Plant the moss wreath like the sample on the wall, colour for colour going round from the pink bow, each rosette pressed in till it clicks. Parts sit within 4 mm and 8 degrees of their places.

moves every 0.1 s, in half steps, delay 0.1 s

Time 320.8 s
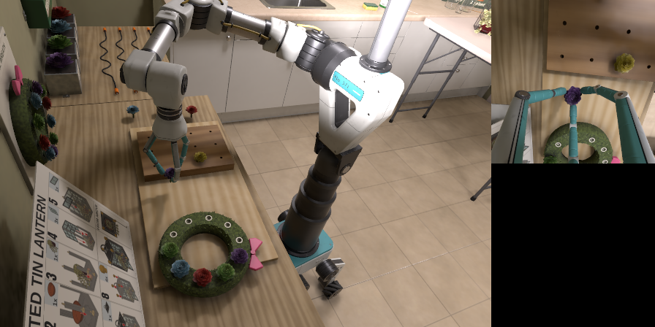C544 R472669414500600500600500495035t500477699i521512699m479513699e477587504

R522476409501452502500
R522486409501452502500t500508497i488494496m512493496
R521492408501452502500
R521496408500452500500t500509498i488493496m513493496
R521498408498450501500
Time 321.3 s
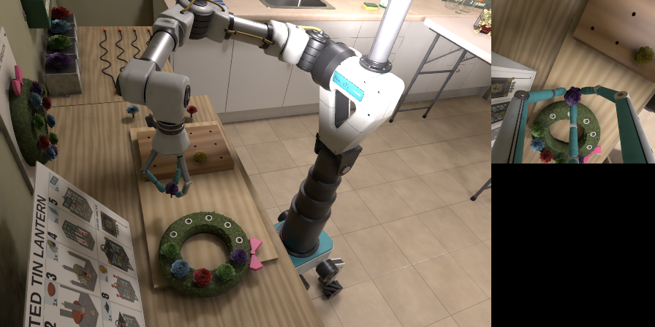C544 R476665395500600501595500530034t500478698i520512699m479512699e478586486

R520500410498452501500t500509498m514493496
R519502416498454501500i487492496
R517502425498460501500m514492496
R516502436498468501500t500510497m514492495
R512504451499476502500
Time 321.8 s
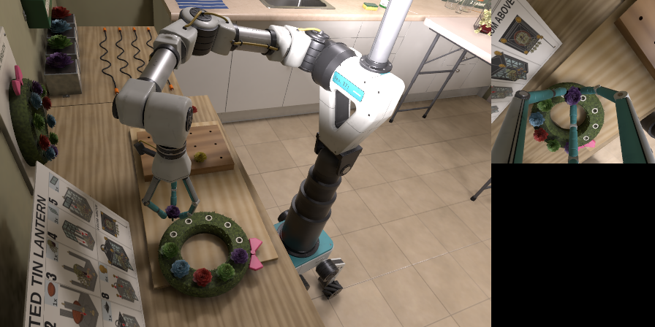C544 R480666377501600500580499560034t500478699i520512699m480512699e483589468

R510506466i486492495m515491495
R507506480i485492495
Rt500511497
R503500495
hold
